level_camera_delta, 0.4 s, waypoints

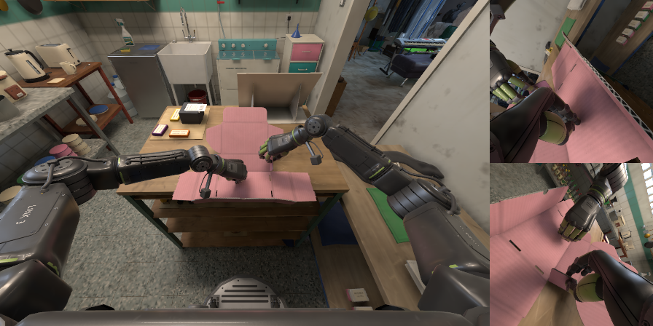R 120 483 457, 1 94 33, -100 3 -4, 12, tips 17 49 121, 24 62 123, 4 91 125, -13 91 122, -27 83 109. L -30 545 394, 1 94 35, -100 1 -1, 0, tips 13 -47 118, 22 -43 123, 3 -48 125, -12 -51 122, -28 -53 109. Base. Head 0 48. Camera 563, 0 74 67, 100 0 0

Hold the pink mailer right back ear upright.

R500510470499498500488t501521488i497481491m500500500r500500500l500501500 L495517501500500502501t497503501i504488503m500498501r500500500 B500500500 E500499
